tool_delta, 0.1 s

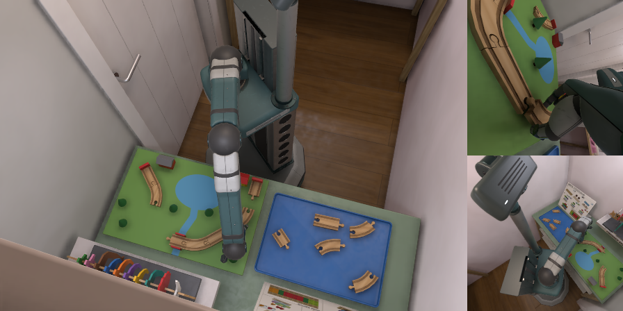R -110 1487 366, 38 90 23, -53 1 85, 25, tips 15 18 124, 15 72 125, 6 45 62. Base. Camera 2308, -9 92 39, 100 9 0

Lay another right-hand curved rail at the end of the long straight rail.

R502500505500500500485t501513498i502486497m500499501 B500500500
